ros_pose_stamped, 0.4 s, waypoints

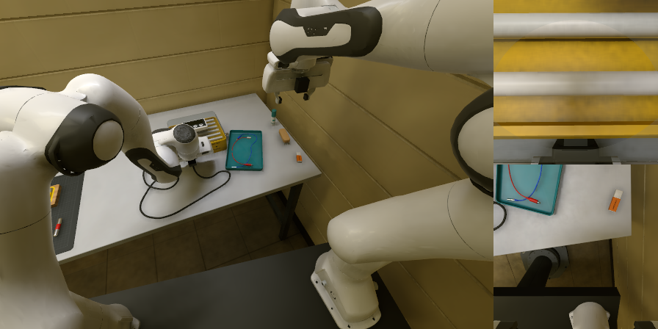R 485 -297 1155, 0 0 -100, 0 -100 0, 80. L 631 80 821, 48 7 -87, 15 -99 0, 27. Camera -86 -17 1514, 66 -15 -74, -22 -98 0
right_pose: {position: {x: 0.4853, y: -0.2972, z: 1.1550}, orientation: {x: -1.000, y: 0.000, z: 0.000, w: 0.000}}
right_gripper: {position: 0.0800}
left_pose: {position: {x: 0.6305, y: 0.0804, z: 0.8212}, orientation: {x: -0.965, y: -0.072, z: -0.252, w: 0.017}}
left_gripper: {position: 0.0271}

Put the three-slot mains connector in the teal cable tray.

right_pose: {position: {x: 0.4846, y: -0.2972, z: 1.1553}, orientation: {x: -1.000, y: 0.000, z: 0.000, w: 0.000}}
left_pose: {position: {x: 0.6049, y: 0.0764, z: 0.8215}, orientation: {x: -0.965, y: -0.073, z: -0.251, w: 0.019}}
left_gripper: {position: 0.0000}
